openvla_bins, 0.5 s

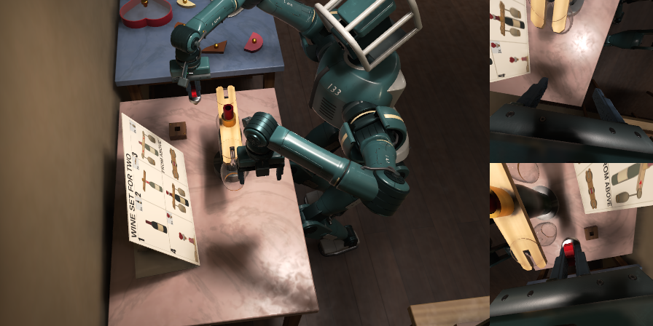R -154 -215 1347, 2 54 84, -99 11 -5, 14. L 40 37 1159, 2 54 84, 99 -11 4, 86. Base. Camera 1291, -1 -55 -84

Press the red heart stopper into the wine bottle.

176 118 52 128 128 128 1 128 128 128 128 128 128 200 128 128 128
